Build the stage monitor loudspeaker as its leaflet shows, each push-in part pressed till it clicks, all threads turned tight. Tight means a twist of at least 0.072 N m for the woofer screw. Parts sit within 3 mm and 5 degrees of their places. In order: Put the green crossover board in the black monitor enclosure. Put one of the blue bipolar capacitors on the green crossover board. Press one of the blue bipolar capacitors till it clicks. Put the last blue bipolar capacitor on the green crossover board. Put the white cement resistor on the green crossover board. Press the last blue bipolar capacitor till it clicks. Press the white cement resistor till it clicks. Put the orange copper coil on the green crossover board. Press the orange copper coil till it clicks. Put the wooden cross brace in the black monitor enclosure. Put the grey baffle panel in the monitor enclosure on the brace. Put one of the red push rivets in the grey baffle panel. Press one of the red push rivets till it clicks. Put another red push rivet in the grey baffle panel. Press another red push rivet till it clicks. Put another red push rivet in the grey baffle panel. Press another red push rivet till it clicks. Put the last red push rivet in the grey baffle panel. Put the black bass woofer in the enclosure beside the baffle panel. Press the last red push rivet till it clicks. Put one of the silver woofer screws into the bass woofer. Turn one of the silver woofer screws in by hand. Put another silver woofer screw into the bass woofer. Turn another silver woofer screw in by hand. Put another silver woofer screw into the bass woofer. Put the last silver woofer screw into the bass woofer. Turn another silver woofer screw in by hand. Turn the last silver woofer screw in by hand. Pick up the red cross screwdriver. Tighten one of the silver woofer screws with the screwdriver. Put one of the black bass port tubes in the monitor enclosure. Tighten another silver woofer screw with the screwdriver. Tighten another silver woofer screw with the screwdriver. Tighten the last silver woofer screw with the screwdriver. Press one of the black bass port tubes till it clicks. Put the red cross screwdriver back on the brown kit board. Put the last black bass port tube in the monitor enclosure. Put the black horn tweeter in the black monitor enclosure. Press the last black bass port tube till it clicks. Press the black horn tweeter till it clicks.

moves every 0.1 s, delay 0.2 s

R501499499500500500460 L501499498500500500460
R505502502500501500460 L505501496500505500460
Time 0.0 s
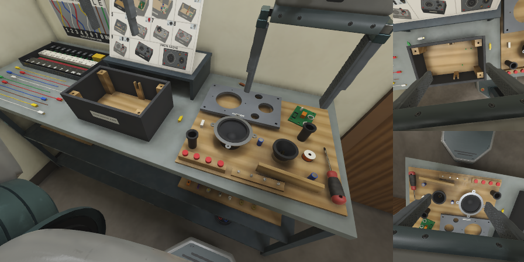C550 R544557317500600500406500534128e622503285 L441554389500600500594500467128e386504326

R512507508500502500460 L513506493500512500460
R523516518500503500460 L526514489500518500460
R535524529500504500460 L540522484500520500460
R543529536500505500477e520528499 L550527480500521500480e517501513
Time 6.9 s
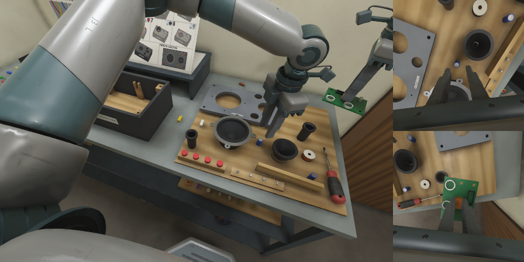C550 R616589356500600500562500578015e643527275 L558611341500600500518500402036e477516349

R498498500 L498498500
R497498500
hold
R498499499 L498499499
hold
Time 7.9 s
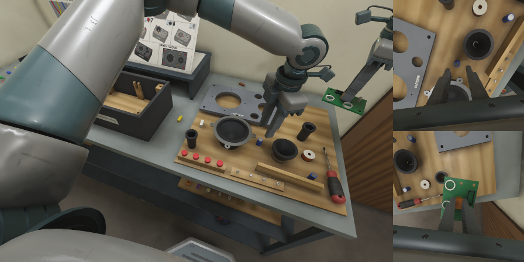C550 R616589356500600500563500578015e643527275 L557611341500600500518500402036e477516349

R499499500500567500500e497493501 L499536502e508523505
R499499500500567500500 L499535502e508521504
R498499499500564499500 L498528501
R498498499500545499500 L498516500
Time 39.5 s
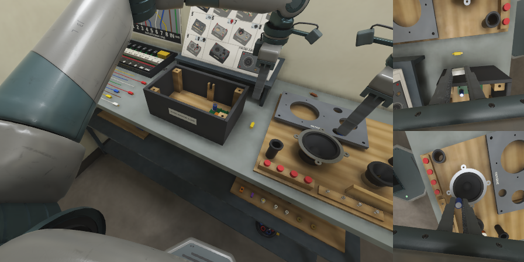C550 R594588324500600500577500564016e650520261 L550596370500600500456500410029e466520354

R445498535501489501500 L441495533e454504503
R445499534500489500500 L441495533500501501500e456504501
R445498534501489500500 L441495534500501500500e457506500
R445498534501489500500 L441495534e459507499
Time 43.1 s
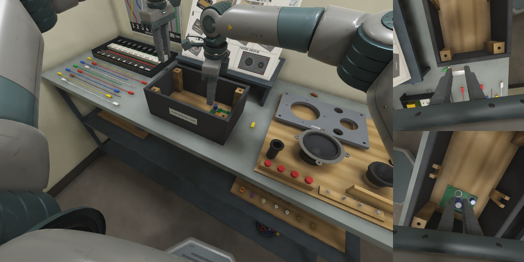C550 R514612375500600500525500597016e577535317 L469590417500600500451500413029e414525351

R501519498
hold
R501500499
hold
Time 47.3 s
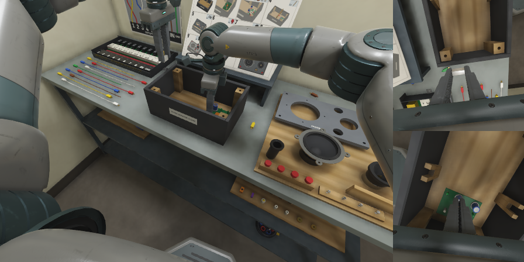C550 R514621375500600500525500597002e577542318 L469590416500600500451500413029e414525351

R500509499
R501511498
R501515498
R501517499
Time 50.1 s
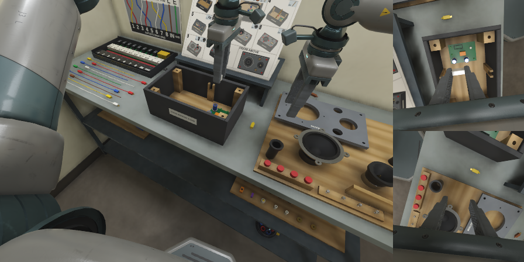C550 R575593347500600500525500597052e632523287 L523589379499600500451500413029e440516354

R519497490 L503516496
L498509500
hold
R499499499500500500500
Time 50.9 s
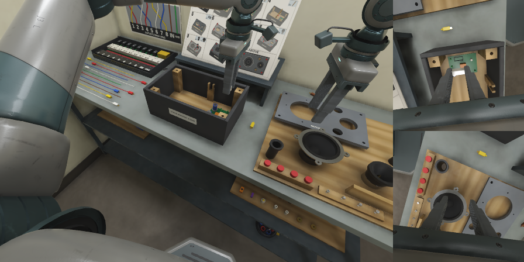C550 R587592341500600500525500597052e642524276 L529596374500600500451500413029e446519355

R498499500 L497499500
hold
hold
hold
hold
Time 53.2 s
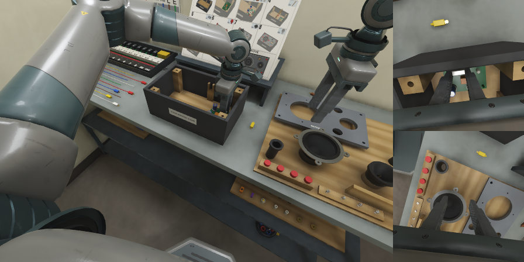C550 R587592342500600500525500597052e642524276 L528626374500600500451500413029e448535359

hold
hold
L499501499500500500510
L499501499500500500506
hold
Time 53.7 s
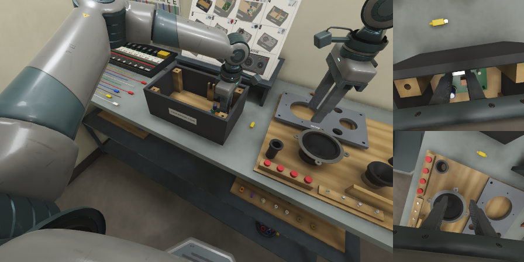C550 R587592342500600500525500597052e642524277 L528628375500600500451500413029e448536360

hold
L500497499
L500492499
L500488499
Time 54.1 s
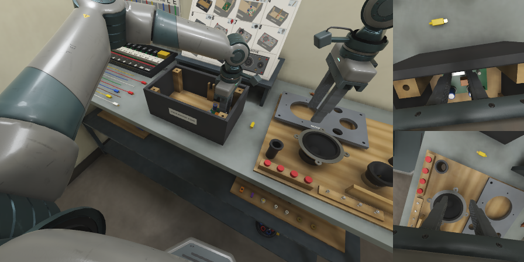C550 R587592342500600500525500597052e641524276 L528628374500600500451500413034e448537359

L499486499e502493499
L499489499e501494499
Le501495499
hold
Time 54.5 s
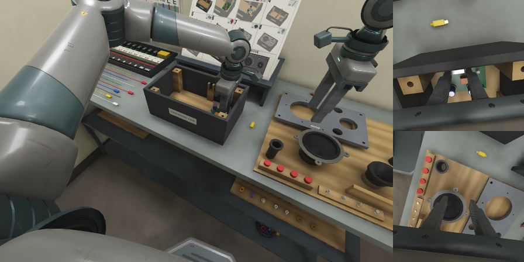C550 R587592342500600500525500597052e641524276 L528625374500600500451500413035e448535359

hold
hold
L500499499500500500472
hold
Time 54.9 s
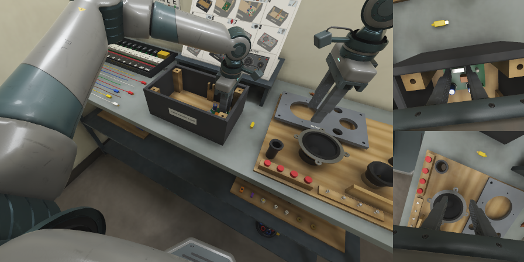C550 R587592342500600500525500597052e641524276 L528624374500600500451500413035e448533359

hold
L499499500
hold
L499502499
L499505499
L499508499
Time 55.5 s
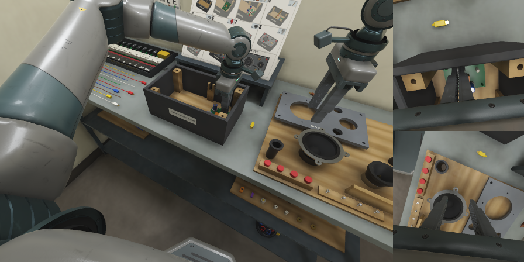C550 R587592342500600500525500597052e641524276 L528624374500600500451500413003e448533359

L499509499
L499511499
L499514499
L499515499
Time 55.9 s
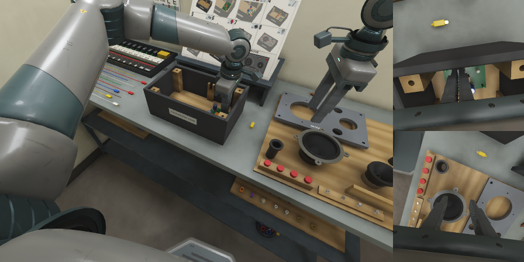C550 R587592342500600500525500597052e642524277 L528625375500600500451500413003e448534359

L499517499
L499518499
hold
hold
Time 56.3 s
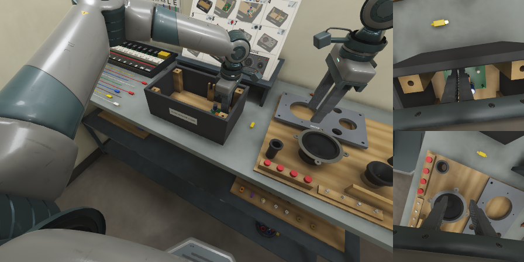C550 R587592342500600500525500597052e642525278 L529626375500600501451501413003e448535360

R508502497500504500500 L499510499
R518504491500508500500 L499499499
R534507483500514500500 L499481499
R546508475500518500500e526506463 L499460499e496478496
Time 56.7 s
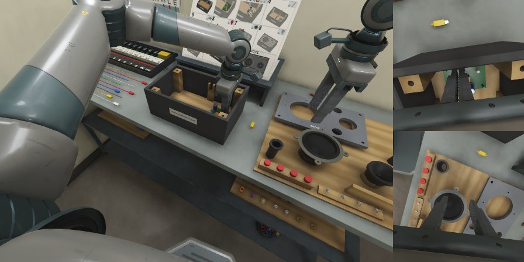C550 R588593342500600500527500596052e642525277 L529626375500600500451500413003e449535360

R553509469500520500500e529507456 L500441498500494499500e497467493
R555509467500521500500 L501437496500487500532
R556512468500521500500 L507440493500482500500
R557513470500521499500 L516447490500480500500
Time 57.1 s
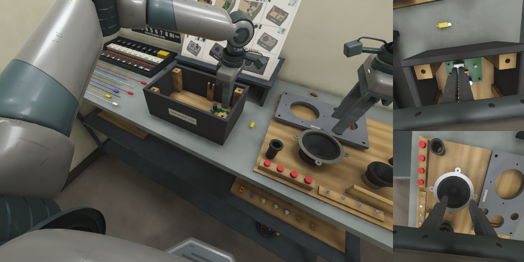C550 R604596333500600500547500588052e650527264 L528612374500600500454500411003e446529358

R557513471500521499500 L529459482500480500500e529474490
R556512470500521499500 L537472476500480500500e538479490
R556511470500521500500 L536484476500481500500
R556511469500521500500e512513458 L527492482500482500500
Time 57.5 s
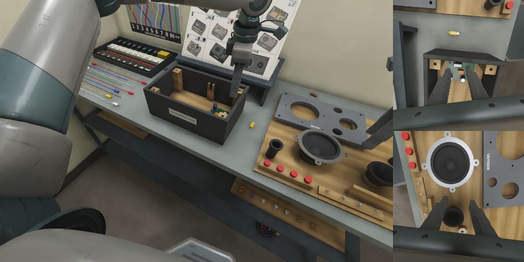C550 R624600323500600500568500573052e659532247 L535595370500600500477500403035e450518355

R556512470499522500500e509510462 L514497490500487500500
R554512471499521499500 L505499496
R552516472500521499500
R547520474500520499500
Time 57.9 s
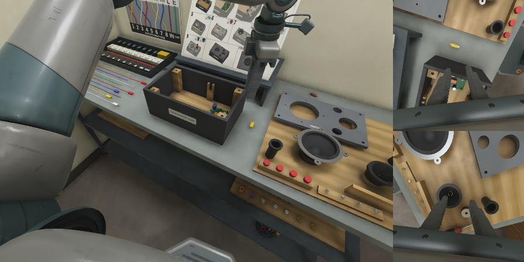C550 R644605313499600500585501553052e664537231 L544592365499600500496500400035e460513352

R532524482500518499500
R516524491500514499500
R503517497500508499500
R499508499
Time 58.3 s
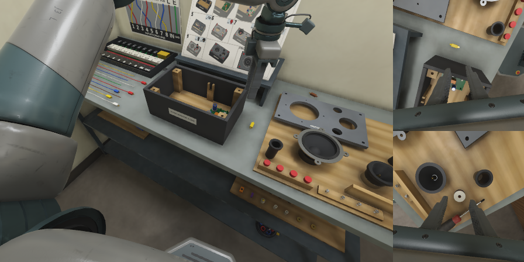C550 R660613305499600500595501532052e666542220 L544592365500600500497500400035e461513352

hold
hold
hold
R499506499
R499513500
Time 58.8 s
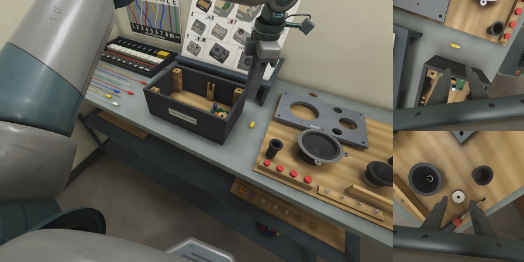C550 R660616305500600500596500527052e666543219 L544592365500600500497500400035e461513352

R499524499
R499530499
R498529499
R498523500
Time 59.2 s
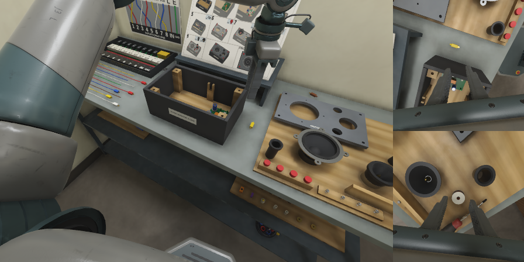C550 R660620305500600500596500527052e666545220 L544592365500600500497500400035e461513352

R498513500
hold
R499500499
hold
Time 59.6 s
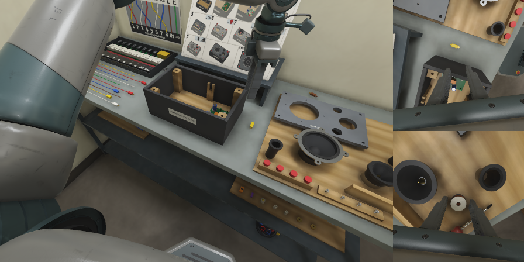C550 R660629304500600500596500527052e666548220 L544592365500600500497500400035e461513352

hold
hold
R499498500500500500460
R499498500500500500460e499496505
R499498500500500500465
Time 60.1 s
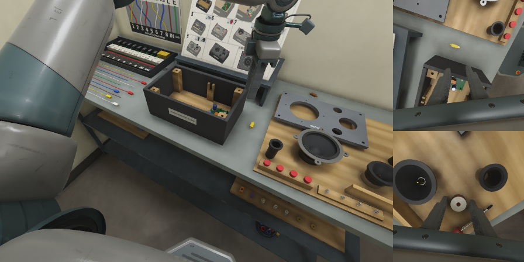C550 R660630304500600500596500527052e666548220 L544592365500600500497500400035e461513352

hold
hold
R499499499
hold
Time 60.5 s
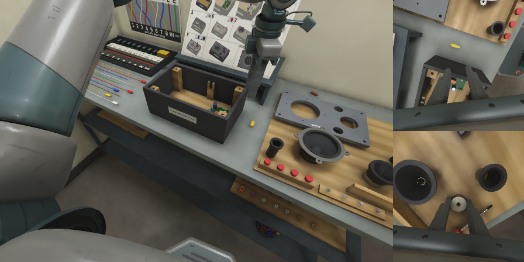C550 R660628305500600500596500527035e666545221 L544590365500600500497500400035e461512352

hold
R498489499 L491500505
R497477500 L482500512
R491461503500501500500 L468499523
R482451507 L457499531e466506505
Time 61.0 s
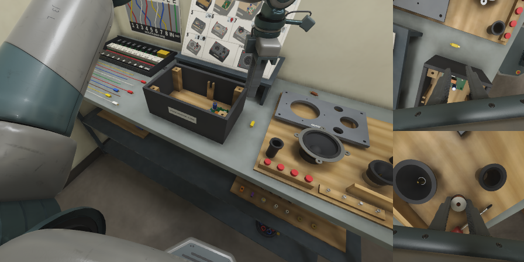C550 R660627304500600500596500527035e666545221 L543591366500600500497500400035e460512352

R467454514500502500500 L449499537e461507505
R454464519500502500500 L447499539e461507503
R445477523499503500500 L447499539e462510503
R441485525499503500500 L447500539e465508501
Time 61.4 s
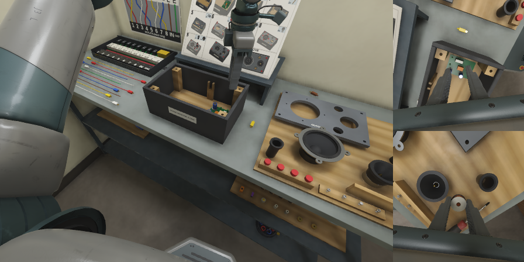C550 R653612308500600500597500525035e666541222 L529590377500600500497500400035e449514354

R440488526500503500500 L448499538
R439488526501503500500e487483545 L447499539
R439488525501503501500e484483547 L447499538
R439488525500503501500e482483548 L447499539
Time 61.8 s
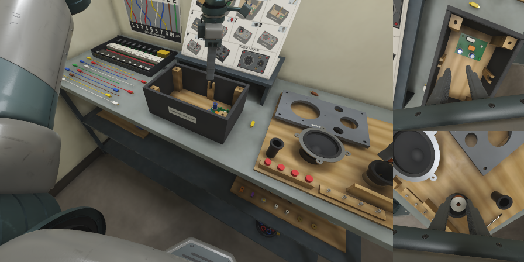C550 R633606316501600500598499522035e663535235 L511590391500600500497500400035e435517354

R439488526500503501500e479485550 L447499538
R439489526500503500500e476486551 L450499537
R440489526500503500500e473486550 L459499530
R440489525500503500500e470487550 L469499522
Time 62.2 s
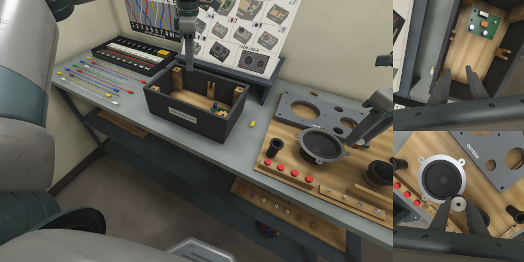C550 R615603324500600500598500519035e657529251 L495591403500600500497500400035e425520353

R440488525501503501500e468488548 L483499511
R440488525501503501500e465488547
R440489525501503501500e462488546 L498499500
R440489526500503500500
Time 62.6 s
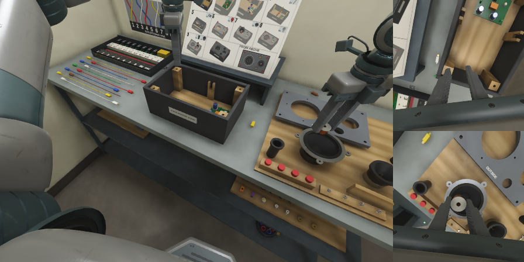C550 R591599334500600500599500514035e647523268 L483590412500600500497500400035e421522352

R440489525500503500500
R440489525500503500500
R441488525501503500500
R441488525501503501500
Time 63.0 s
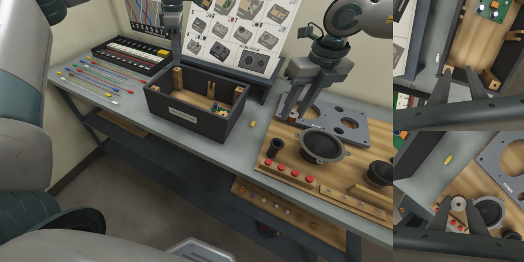C550 R570595344500600499599500511035e633519284 L482590412500600500497500400035e420522352

R441488525501503501500
R441489525501503501500e446494532
R440489525501503500500
R441489525501503500500
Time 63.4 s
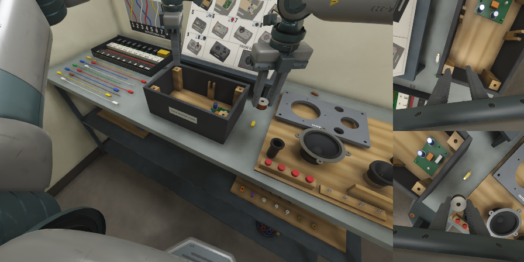C550 R549591353500600499600500507035e616516297 L482590412500600500497500400035e421522352

R442494524501503500500
R448500522501503500500
R464511515
R482518507501502501500
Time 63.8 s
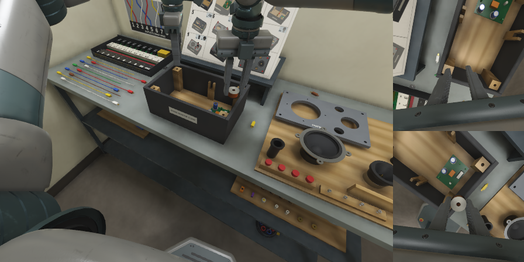C550 R528589362500600499600500503035e596514307 L482590412500600500497500400035e421522352

R497515501
hold
R501501498500500500500
hold
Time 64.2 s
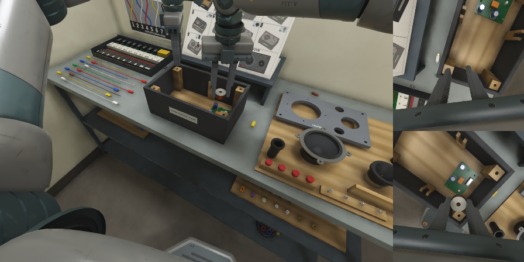C550 R521594365500600500600500501035e587518311 L483591412500600500497500400035e421522352

hold
R501507499
R502517498
R502531498
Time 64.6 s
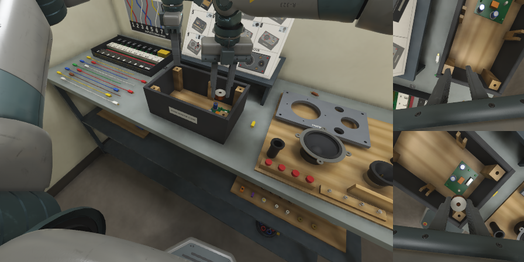C550 R521594365500600500600500501035e586518311 L482590412500600500497500400035e421522352

R501541498
R501547499
R500548499
R500540499
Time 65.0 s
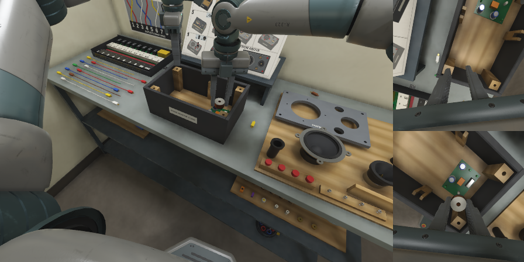C550 R521606365500600499600500501035e587523313 L482590412500600500497500400035e421522352

R500530498
R501516498
hold
hold
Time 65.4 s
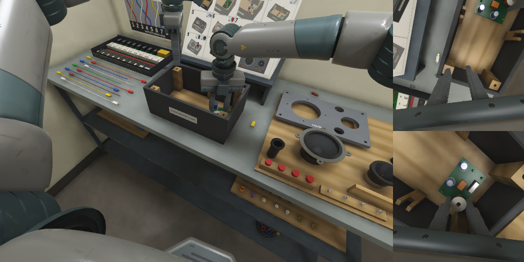C550 R521620365500600500600500501035e587532315 L482591412500600500497500400035e421522352

hold
hold
hold
R501498499
R502498499
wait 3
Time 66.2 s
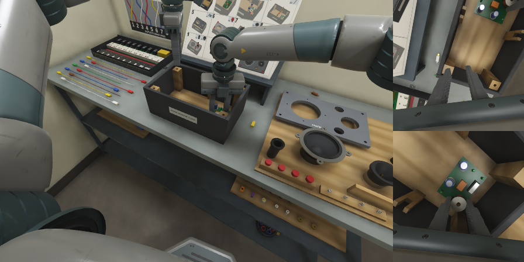C550 R521621365500600500600500501035e587533315 L482590412500600500497500400035e421522352

R500500498
R500501498
R500505498
R500507499
R500507499
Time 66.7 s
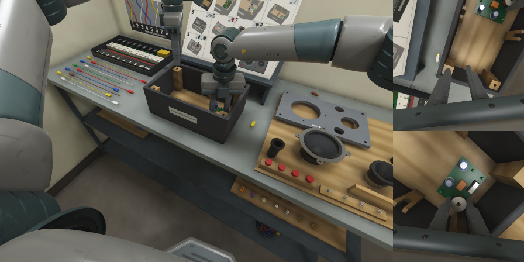C550 R521621365500600500600500501035e588533315 L482590412500600500497500400035e421522352

hold
hold
hold
R501501498
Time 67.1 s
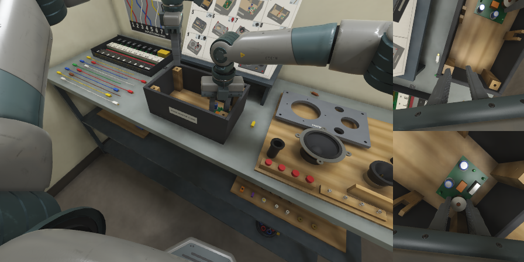C550 R521623365500600500600500501035e587535315 L482591412500600500497500400035e421522352

R501504499
R501507499
R501507499
hold
R500501498500500500510
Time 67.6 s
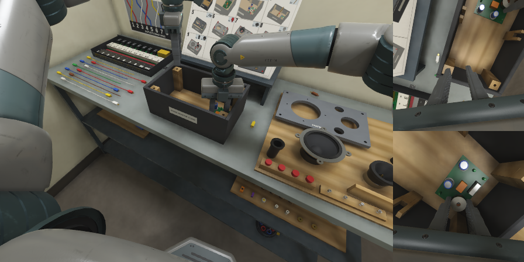C550 R521625365500600500600500501035e587536315 L482590412500600500497500400035e421522352

R500500498500500500507
R500499499
R501495499
R501490499
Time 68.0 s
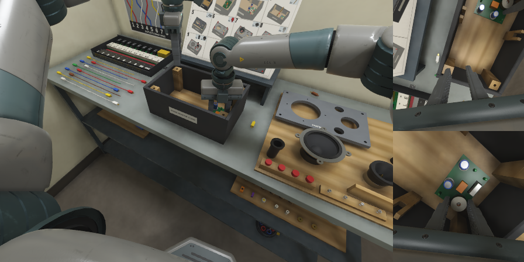C550 R521626365500600500600500501042e587536316 L482590412500600500497500400035e421522352

R501486499
R500486499
R500490499
hold
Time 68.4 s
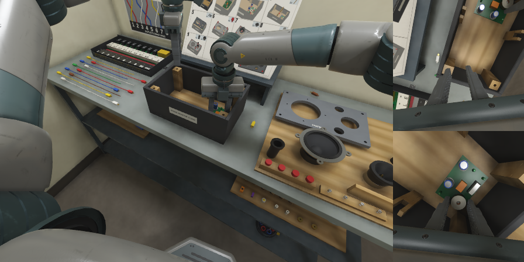C550 R521623365500600500600500501042e587535315 L482590412500600500497500400035e421522352

hold
hold
R501499498500500500471
hold
hold
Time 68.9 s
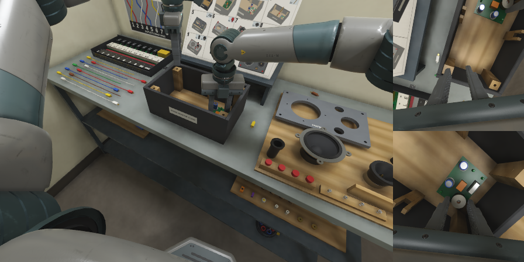C550 R521622365500600500600500501042e587534315 L482590412500600500497500400035e421522352

hold
R500501499
R500504499
R500507499
R501508499e498504501
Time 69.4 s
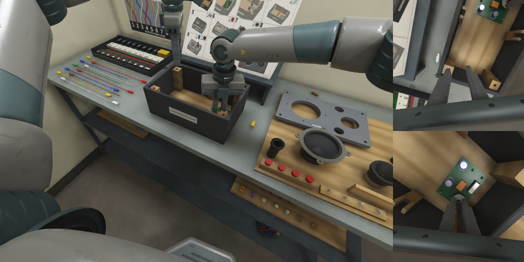C550 R521622365500600500600500501013e588534315 L482590412500600500497500400035e421522352

R501509499
R501513499
R501515499500500500500
R501517499
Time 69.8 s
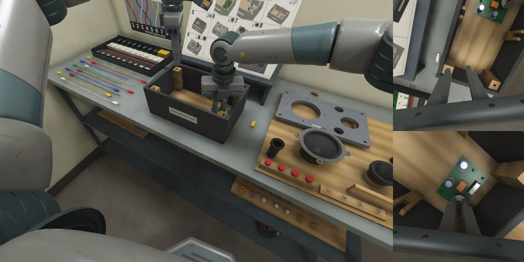C550 R521623365500600500600500501013e587534316 L482590412500600500497500400035e421522353

R501518499
hold
hold
R501508498
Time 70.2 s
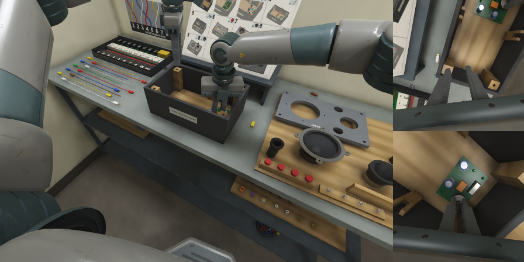C550 R521623366500600500600500501013e587535317 L483590412500600500497500400035e421522354

R501496498
R501475498
R501452498
R502434497501503500500
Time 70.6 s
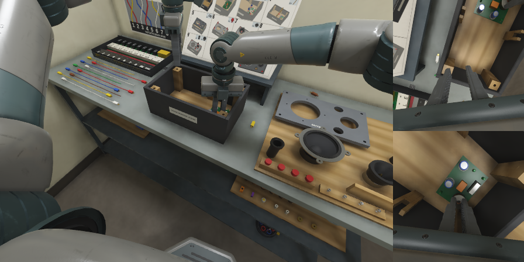C550 R521623365500600500600500501013e587534316 L482591412500600500497500400035e421522353

R505432495500506500519 L502496495
R517441490500511500500 L509498492
R531452483500514500500 L518500486
R546470475500516500500 L532500474
